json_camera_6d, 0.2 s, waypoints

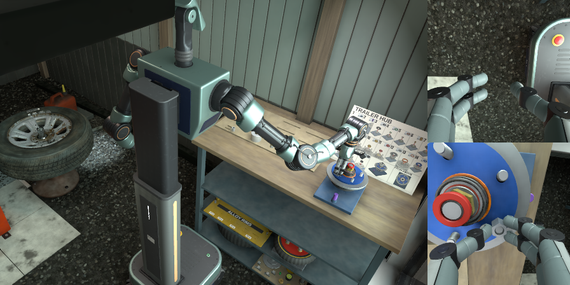R 565 127 1585, -10 82 56, -48 45 -75, 14, tips 0 -17 146, 12 14 147, -12 14 147. L -390 219 2008, -17 74 66, 72 55 -43, 30, tips 0 24 145, 12 -23 147, -12 -23 147. Base. Camera 2028, 6 -78 -62
{"right": {"position": [0.565, 0.127, 1.585], "rotation": [0.871, 0.345, -0.349, -0.479, 0.450, -0.754], "gripper": 0.014, "thumb": [0.000, -0.017, 0.146], "index": [0.012, 0.014, 0.147], "middle": [-0.012, 0.014, 0.147]}, "left": {"position": [-0.390, 0.219, 2.008], "rotation": [0.675, -0.402, 0.619, 0.719, 0.546, -0.429], "gripper": 0.030, "thumb": [0.000, 0.024, 0.145], "index": [0.012, -0.023, 0.147], "middle": [-0.012, -0.023, 0.147]}, "base": [0.000, 0.000, 0.000]}

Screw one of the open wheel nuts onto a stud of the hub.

{"right": {"position": [0.565, 0.122, 1.581], "rotation": [0.986, 0.145, -0.081, -0.148, 0.539, -0.829], "gripper": 0.020, "thumb": [0.000, -0.020, 0.145], "index": [0.012, 0.019, 0.147], "middle": [-0.012, 0.019, 0.147]}, "left": {"position": [-0.390, 0.219, 2.008], "rotation": [0.675, -0.403, 0.618, 0.720, 0.545, -0.430], "gripper": 0.030, "thumb": [0.000, 0.024, 0.146], "index": [0.012, -0.023, 0.147], "middle": [-0.012, -0.023, 0.147]}, "base": [0.000, 0.000, 0.000]}
